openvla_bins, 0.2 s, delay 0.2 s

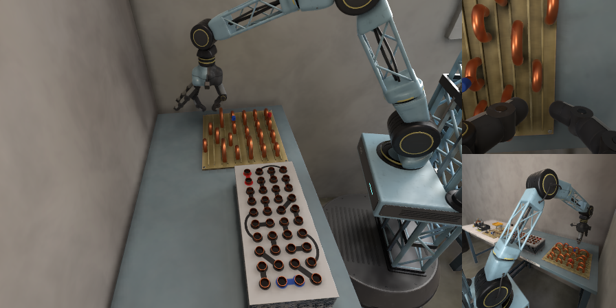R -90 -192 1088, -2 75 66, -100 -1 -2, 22, tips 0 -24 176, 30 122 159, 0 21 178, -30 122 159. Base. Camera 694, -5 -75 -66

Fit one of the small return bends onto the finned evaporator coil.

128 130 130 128 128 128 37 128 128 128 128 128 128 128 128 128 128 128 128 128 128 128
